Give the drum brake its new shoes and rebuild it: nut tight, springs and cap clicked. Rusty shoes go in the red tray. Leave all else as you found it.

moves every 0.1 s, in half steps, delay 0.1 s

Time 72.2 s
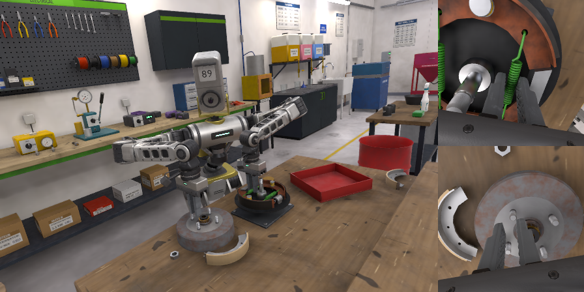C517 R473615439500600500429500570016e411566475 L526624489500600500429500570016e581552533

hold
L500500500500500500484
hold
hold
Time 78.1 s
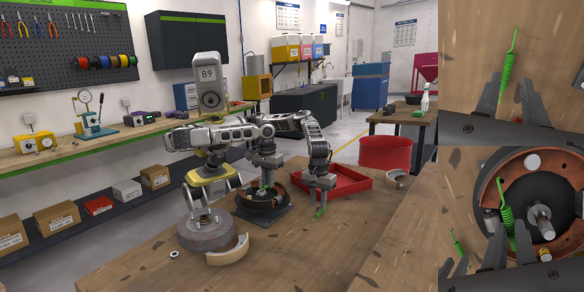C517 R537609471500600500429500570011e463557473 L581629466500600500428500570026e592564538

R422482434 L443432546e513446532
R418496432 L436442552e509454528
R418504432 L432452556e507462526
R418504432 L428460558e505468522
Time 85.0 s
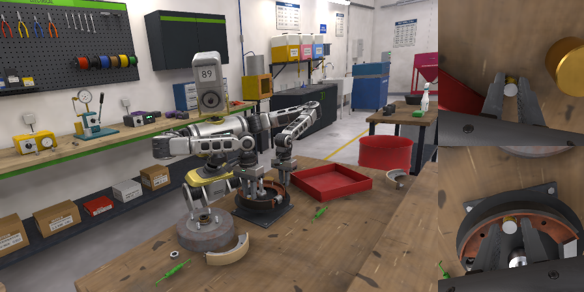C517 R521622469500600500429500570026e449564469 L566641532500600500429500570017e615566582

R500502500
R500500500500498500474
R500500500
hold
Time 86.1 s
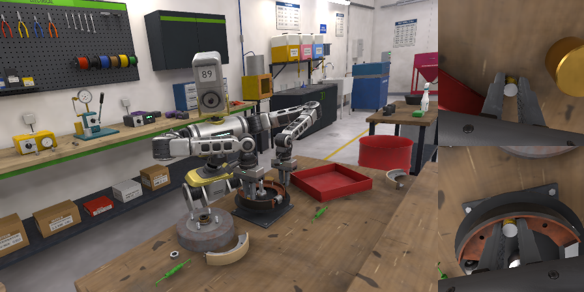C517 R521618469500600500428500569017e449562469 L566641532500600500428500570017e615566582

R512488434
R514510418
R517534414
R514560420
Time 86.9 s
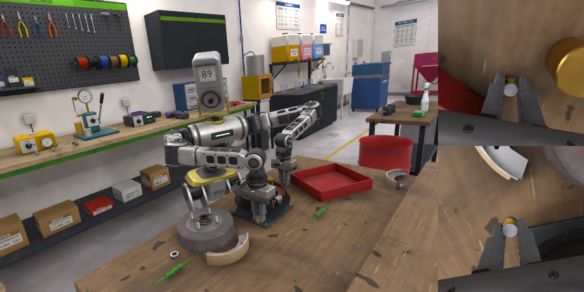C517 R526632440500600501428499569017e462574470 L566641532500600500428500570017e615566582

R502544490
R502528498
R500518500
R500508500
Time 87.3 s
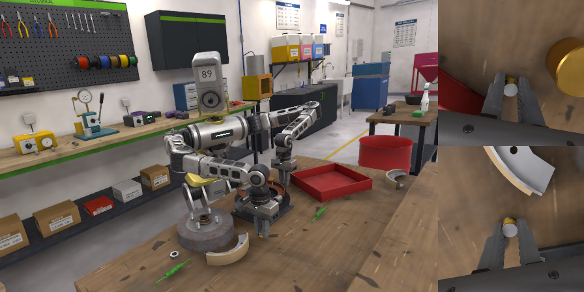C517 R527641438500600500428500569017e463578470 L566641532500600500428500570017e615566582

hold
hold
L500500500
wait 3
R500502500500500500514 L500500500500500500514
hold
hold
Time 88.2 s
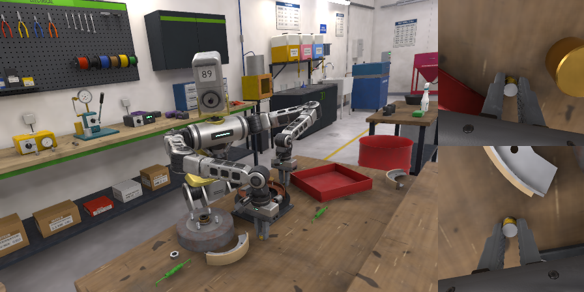C517 R527642438500600500428500569031e463578470 L566641532500600500428500570031e615566582

hold
R500496500 L500496500
R500486500 L500486500
R500468498 L498468498500498500500
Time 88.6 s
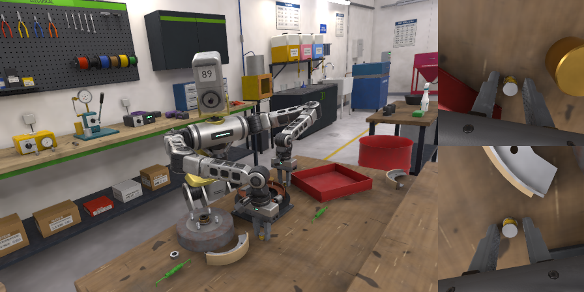C517 R527641438500600500428500569031e463578470 L566640532500600500428500570031e615566582

R496446496 L494442494500496500500
R484440486500504500500 L487428482500488500500
R459458465500510500500 L471434459500470500500
R438482444500514500500 L456448439500456500518e470450425
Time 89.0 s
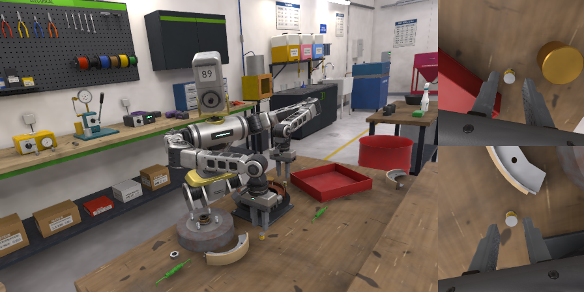C517 R521629432500600500432500573031e460573469 L562625526500600500418500557033e613559579

R428496436500516500500 L446454428500450500500
R430502440500514500524 L444454426500448500500
R436506444500514500500 L446454424500448500500
R449510454500512500500 L446456424500448500500e444462428
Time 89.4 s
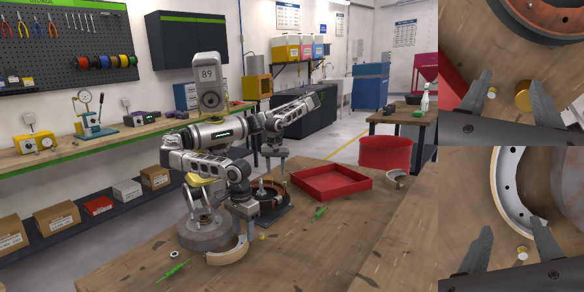C517 R507630420500600500439500579055e453573468 L551616511501600500403500526049e603549560

R471516475 L444456426500448502500e440462436
R486516490 L446456426500446502500
R496510496 L446458426498442500500
L446464426498442500500
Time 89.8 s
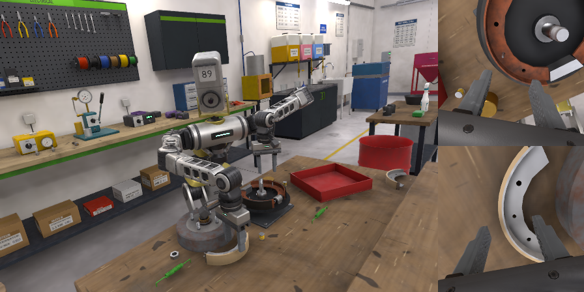C517 R503632417500600500441500581055e452575468 L539607495500600500401500485049e589542546

L444474422498448500500
L442490420500450500500e420496444
R500500500 L442512422500448500500e416506444
L448534428498450500500
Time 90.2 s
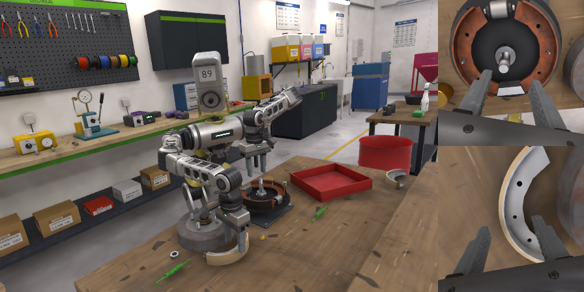C517 R503632417500600500441500581055e452575468 L527604478500600501415500447049e571541534

L460556443498460500500
L473562459498474500500
L485548476498484500500
L492528488498492500500
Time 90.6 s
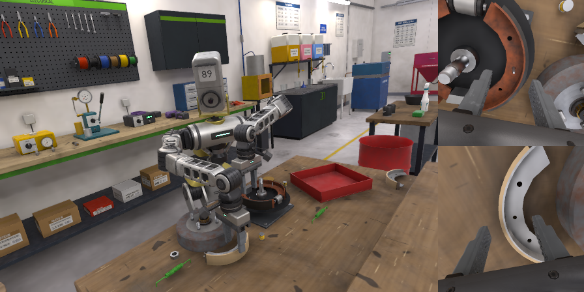C517 R503632417500600500441500581055e452575468 L520615468500600500429500429049e562549526

L498512494
L500504498500500500500
hold
hold
L502508502
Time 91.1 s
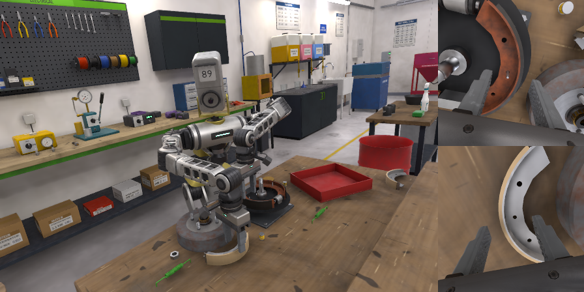C517 R503632417500600500441500581055e452575468 L519617468500600500430500428049e561550525

L502518504
L502530502e502508498
L500538500e500512496
L500534500e500512496
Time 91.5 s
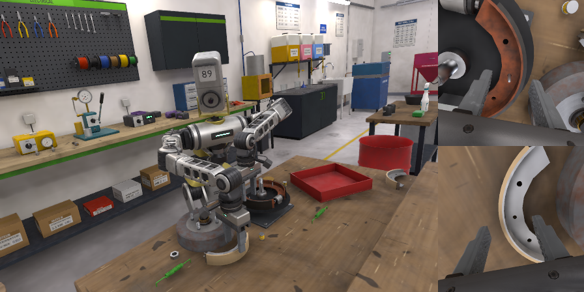C517 R503632417500600500441500581055e452575468 L520622468500600500430500428049e562552524

L500522500
L500512500
L500506500
hold
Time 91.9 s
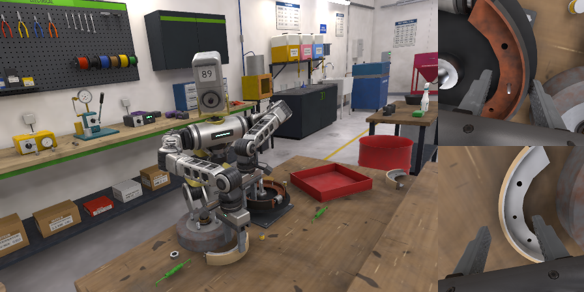C517 R503632417500600500441500581055e452575468 L520626468500600500430500428049e562553524

L500500500500500500460
L500500500500500500460
L500500500500500500463
hold
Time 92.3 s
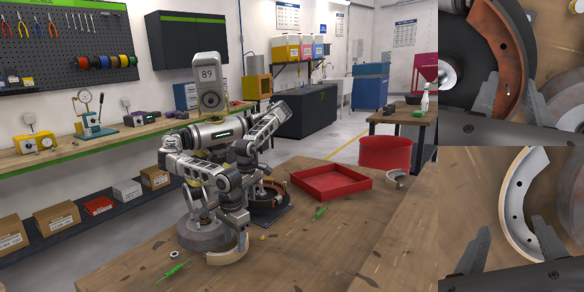C517 R503632417500600500441500581055e452575468 L520626468500600500430500428031e562553524

L500498500
L500492500
L500482500
L500470500
L500460502
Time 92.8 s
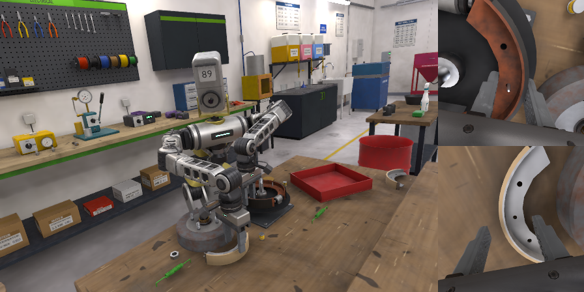C517 R503632417500600500441500581055e452575468 L520623468500600500430500428032e562552524

L504436502
L510416504
L526410513e515454528
L543414523500498500500e531452537
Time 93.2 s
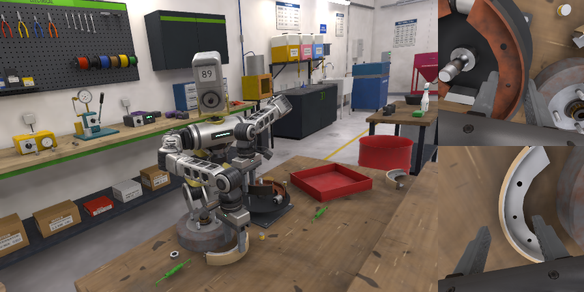C517 R503632417500600500441500581055e452575468 L522607469500600500430500428032e564545528

L563430536e553460546
L577452544e565470552
L587478547e572484554
L591500549502498500500e574496556
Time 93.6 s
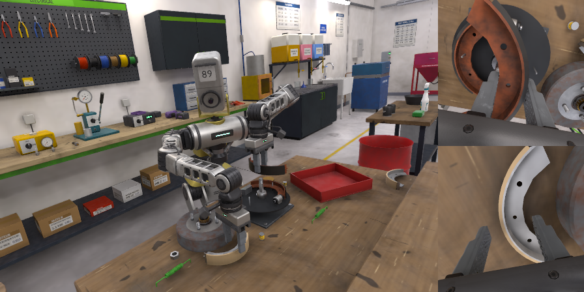C517 R503632417500600500441500581055e452575468 L538596478500600499431500428032e577538540

L591518549e572504556
L587530549500498500500e568512556
L587534547500498500500e564516558
L587534547e558520558
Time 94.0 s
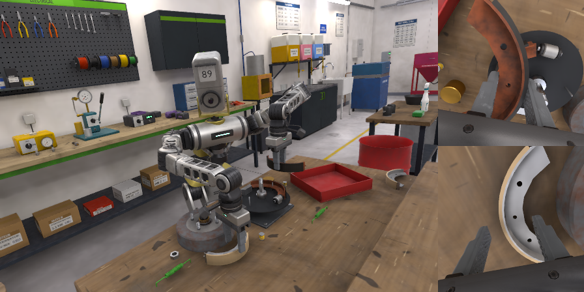C517 R503632417500600500441500581055e452575468 L558602489499600499432499427032e593540553

L587534549e554522560
L587534549500498500500e550524561
L585534546e544526561
L585534546502498498500
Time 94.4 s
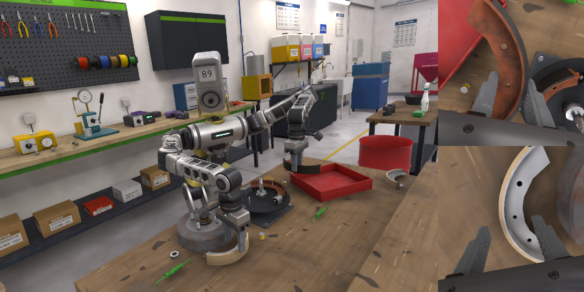C517 R503632417500600500441500581055e452575468 L577610500499600499433499426032e604546567

L587534549502498498500
L585538546
L577550542500498500500
L569562538e525552547
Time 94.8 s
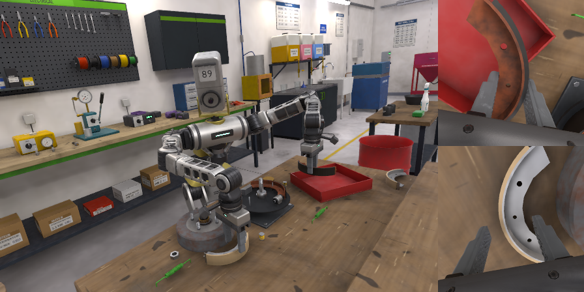C517 R503632417500600500441500581055e452575468 L595620510500600500434499425032e611554580

L553572530e519550533
L537574519e512536516
L520560509e508530506
L506542504e506528502
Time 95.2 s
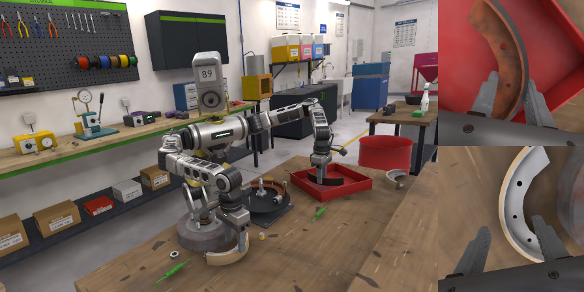C517 R503632417500600500441500581055e452575468 L604636515500600500434500425032e614564584

L500524500
L500514500
hold
L498502500
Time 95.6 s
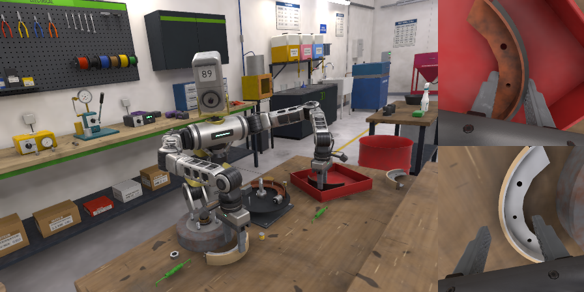C517 R503632417500600500441500581055e452575468 L604639515500600500434500425032e615566584

hold
hold
L500498500500500500500
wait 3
L500500500500500500517
hold
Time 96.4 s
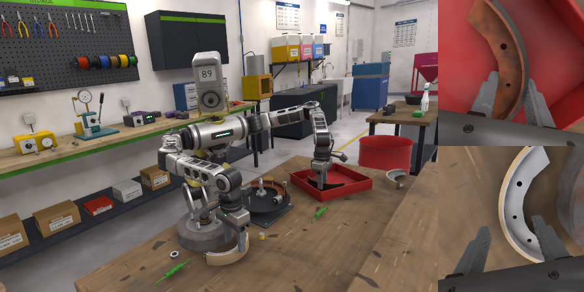C517 R503632417500600500441500581055e452575468 L604639515500600500434500425032e615566584

hold
hold
L500496500
L500486500
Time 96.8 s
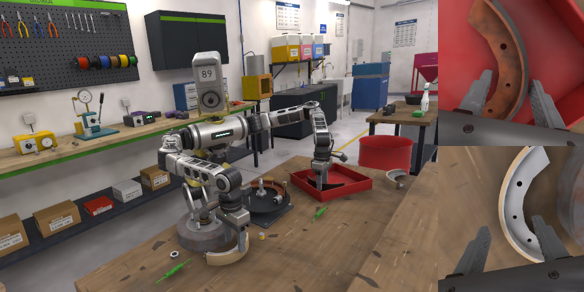C517 R503632417500600500441500581055e452575468 L604639515500600500434500425049e615566584

L500466500
L500440500
L488424498
L460426489500500502500
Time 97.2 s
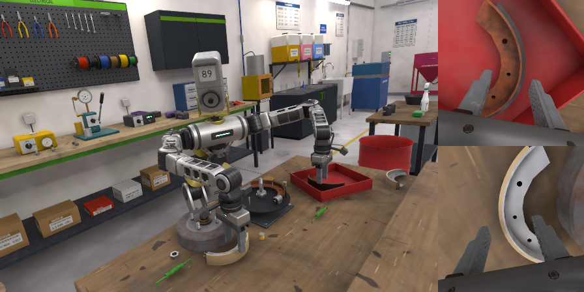C517 R503632417500600500441500581055e452575468 L603627515500600500434500425049e614563585

L435442478e489466472
L417462472500502500500e483464453
L407474469500504500500e482468447
L403480469e478474439
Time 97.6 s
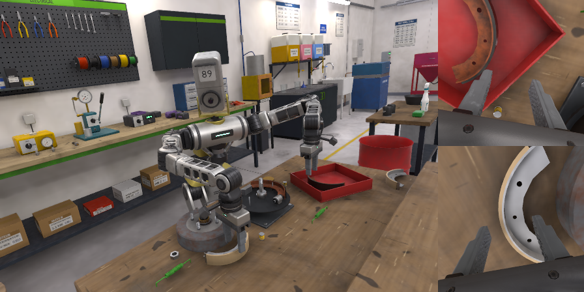C517 R503632417500600500441500581055e452575468 L586618509500600500433500426049e611556576

L403480469500502500500e472472435
L403480469500504500500e466472435
L403478469e462472435
L403478469500502502500e456474435
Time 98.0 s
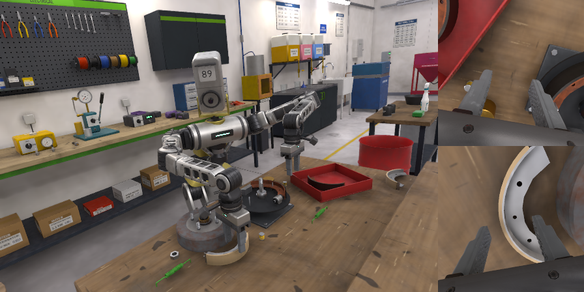C517 R503632417500600500441500581055e452575468 L565613502500600500431500427049e604549562

L411488471
L427510476500502500500
L448528482
L474532491
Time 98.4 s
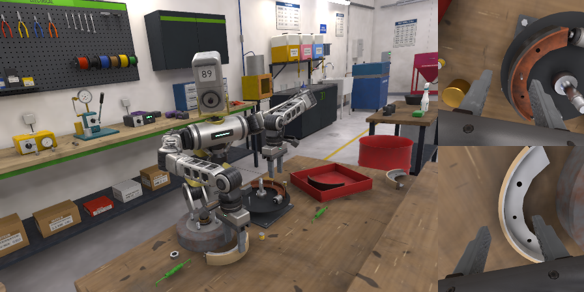C517 R503632417500600500441500581055e452575468 L548614497500600500430501428049e596548550

L492524498
L498512500
hold
hold
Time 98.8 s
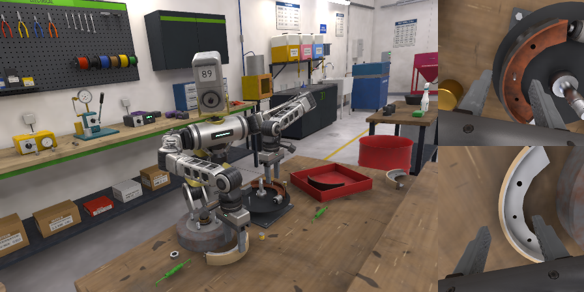C517 R503632417500600500441500581055e452575468 L547618496500600500430500428049e595549548

hold
R496506500500504502500 L500508500
R494514502 L500516498
R496526502 L500528498
R498534500500502500500 L500536500
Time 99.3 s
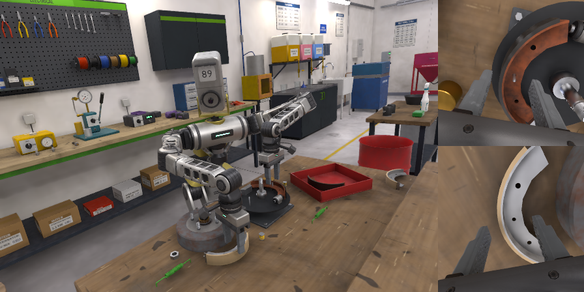C517 R503635417499600500442500582055e452576468 L547620496500600500430500428049e595551547

R498530500 L500532500
R500520500 L500520500e500502498
R500510500 L500510500
R500506500500500500460 L500504500498502500460
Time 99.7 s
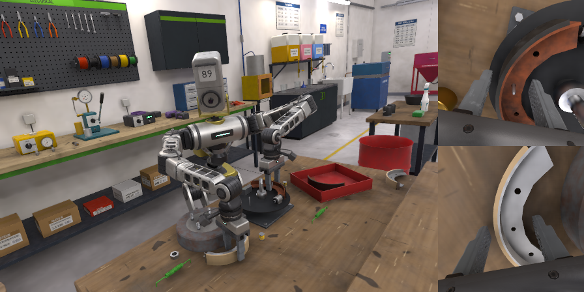C517 R502640417499600500443500582055e452578468 L547626496500600500430500428049e595552546

R500502500500500500460 L500502500500500500460
R500500500500500500460 L500500500500500500460
R500500500500500500490
R500498500500500500490
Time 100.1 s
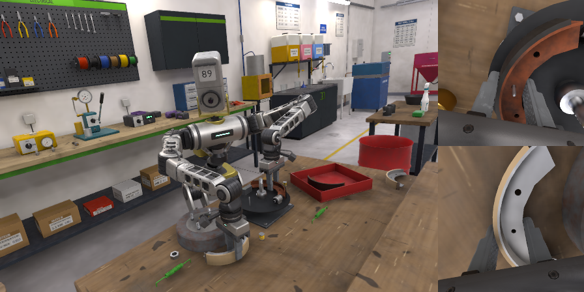C517 R502641417499600500443500582032e452579468 L547626496500600500430500429031e595552546

R500488500500500500490 L500492500
R500474500 L500482500
R502450504500502500500 L500470500
R504428510500506500500 L500460502
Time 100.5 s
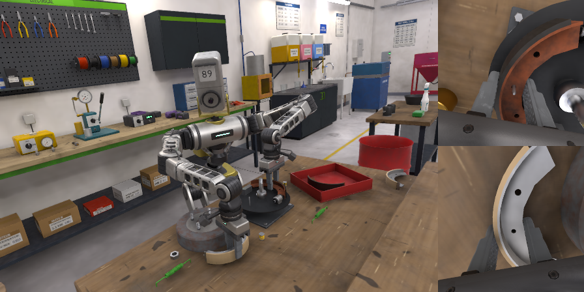C517 R502637417499600500443499582032e451576467 L547624496500600500430500429031e595551547

R509418524500518500500 L500436502
R515418540500530500500 L502416500
R520432563500546500500 L508406502e495462524
R528450579500558500500 L520412511e501464532
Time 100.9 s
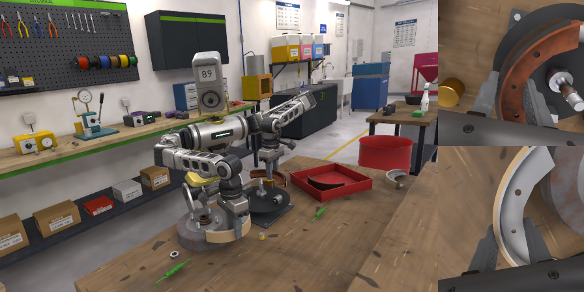C517 R505620424499600500459500591032e447567468 L548609496500600500430500429031e595545551

R530466583500564500500 L551448526500498500500e525486549
R530476581500568498500 L581490538e548512565
R530482583500570498500 L595512545e552526572
R531482587502570500500 L595516545500498500500e548530573
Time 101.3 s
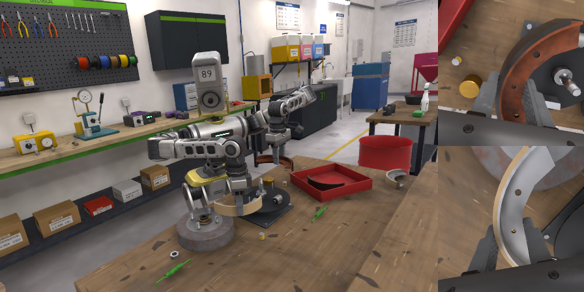C517 R511614442500600499507501600032e444563469 L561601502500600499430499428031e603546564

R531484591502570500500 L593516545e542530575
R531486589500570500500 L593516545500498500500e534530573
R526496575500562500500 L593514543e528532571
R520506557500548500500 L595514543500498500500e522534569
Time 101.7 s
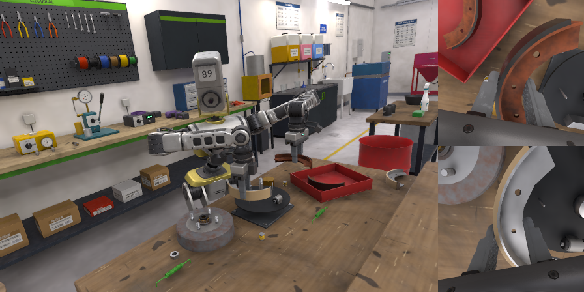C517 R518611461499600500555501583032e447559470 L581605512499600499431499427031e611553581

R511516536502530500500 L595516543e518536567
R505520518 L593516545500498498500e512534562
R502514506500504498500 L593516545500498498500e508532556
L593518543
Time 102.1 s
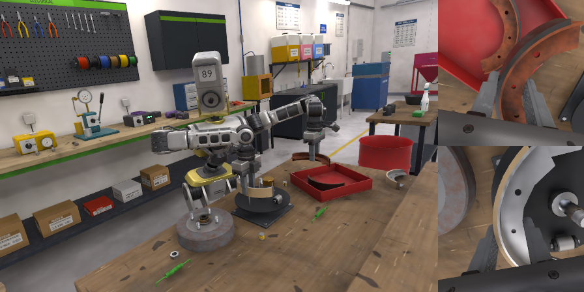C517 R520615468499600500570500572032e448560469 L602609522500600499432499426031e614561595

R500498500500500500500 L591526541500496500500
L585538540
L573556534
L559574528
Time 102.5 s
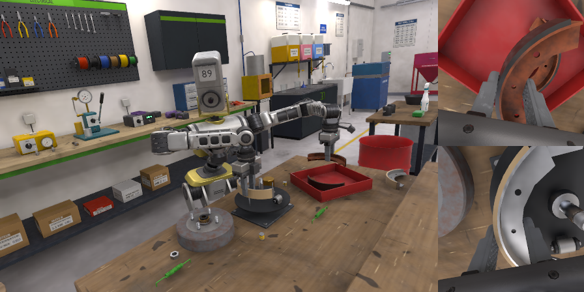C517 R520615468499600500570500571032e448560469 L621616531499600499434499425031e614568604

L540584517
L520584509
L508564502
L500542502
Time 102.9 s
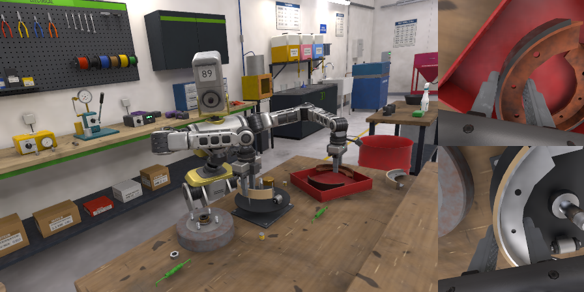C517 R520615468499600500570500571032e448560469 L629635535499600500434499425031e615572605

L498524500e500496494
L498514500
L500504498
hold
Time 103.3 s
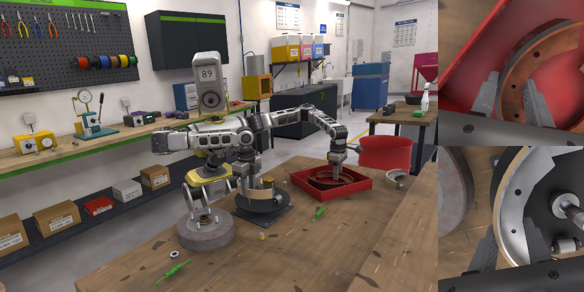C517 R520615468499600500570500571032e448560469 L629639535500600500434499425031e615572605

hold
L500498500
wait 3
R498504502 L500498500500500500517
R498514502502500500500 L500500500
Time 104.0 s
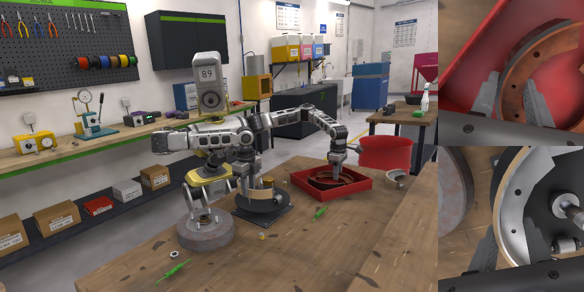C517 R520615468499600500570500571032e448560469 L629639535500600499434499425034e615572605

R498520500
R498520500
R498520500 L500492502
R500518500 L498476502
